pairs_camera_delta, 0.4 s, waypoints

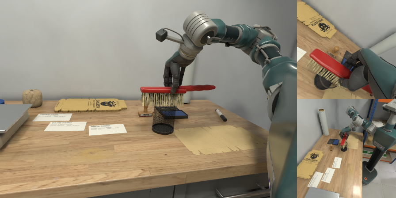R 78 -40 646, -10 94 32, -26 -33 91, 30, tips 15 22 125, 20 68 126, 4 67 125, -12 67 122, -28 64 109. Camera 296, 8 -96 -28

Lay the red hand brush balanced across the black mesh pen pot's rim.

position x=+0 y=+4 z=+1 rotation rx=-0.1 ry=+0.0 rz=+0.0 grip=-15 thumb thumb_x=-1 thumb_y=+26 thumb_z=-8 index index_x=+0 index_y=-15 index_z=-4 middle middle_x=+0 middle_y=-7 middle_z=-2 ring ring_x=+0 ring_y=-4 ring_z=-1 little little_x=+0 little_y=+1 little_z=+0
